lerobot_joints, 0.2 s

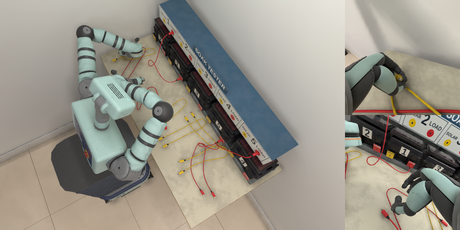R joints 141 14 -78 106 -138 107 -72, 365 195 151, 6 33 -94, 98 -17 0, 13, tips 15 21 91, 15 57 92, 5 37 62. L joints 122 98 -125 114 -144 125 -28, 418 517 11, 21 38 -90, 87 -49 0, 0, tips 10 -40 90, 19 -29 84, 6 -39 51. Torso joints 110. Base. Camera 207 -456 1265, 20 32 -93, 87 -49 2
{"right_j1.pos": 140.9, "right_j2.pos": 14.1, "right_j3.pos": -77.5, "right_j4.pos": 106.2, "right_j5.pos": -137.5, "right_j6.pos": 107.5, "right_j7.pos": -72.4, "right_grip.pos": 16, "right_thumb_x.pos": 14.8, "right_thumb_y.pos": 21.4, "right_thumb_z.pos": 90.6, "right_index_x.pos": 14.8, "right_index_y.pos": 56.8, "right_index_z.pos": 91.5, "right_middle_x.pos": 5.4, "right_middle_y.pos": 36.8, "right_middle_z.pos": 62.0, "left_j1.pos": 121.6, "left_j2.pos": 97.8, "left_j3.pos": -124.8, "left_j4.pos": 114.1, "left_j5.pos": -144.3, "left_j6.pos": 124.8, "left_j7.pos": -27.9, "left_grip.pos": 0, "left_thumb_x.pos": 10.1, "left_thumb_y.pos": -40.3, "left_thumb_z.pos": 90.2, "left_index_x.pos": 18.6, "left_index_y.pos": -29.2, "left_index_z.pos": 83.7, "left_middle_x.pos": 5.6, "left_middle_y.pos": -38.6, "left_middle_z.pos": 51.3, "t1.pos": 109.6, "forward.pos": 0.0, "left.pos": 0.0, "turn_left.pos": 0.0}

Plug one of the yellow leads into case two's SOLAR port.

{"right_j1.pos": 140.9, "right_j2.pos": 14.1, "right_j3.pos": -77.5, "right_j4.pos": 106.2, "right_j5.pos": -137.5, "right_j6.pos": 107.5, "right_j7.pos": -72.4, "right_grip.pos": 16, "right_thumb_x.pos": 14.8, "right_thumb_y.pos": 21.5, "right_thumb_z.pos": 90.6, "right_index_x.pos": 15.0, "right_index_y.pos": 56.7, "right_index_z.pos": 91.5, "right_middle_x.pos": 5.5, "right_middle_y.pos": 37.1, "right_middle_z.pos": 61.2, "left_j1.pos": 120.1, "left_j2.pos": 97.3, "left_j3.pos": -124.5, "left_j4.pos": 114.0, "left_j5.pos": -143.6, "left_j6.pos": 123.2, "left_j7.pos": -26.4, "left_grip.pos": 0, "left_thumb_x.pos": 17.9, "left_thumb_y.pos": -55.3, "left_thumb_z.pos": 77.2, "left_index_x.pos": 19.7, "left_index_y.pos": -25.8, "left_index_z.pos": 80.6, "left_middle_x.pos": 5.6, "left_middle_y.pos": -37.3, "left_middle_z.pos": 53.1, "t1.pos": 109.6, "forward.pos": 0.0, "left.pos": 0.0, "turn_left.pos": 0.0}
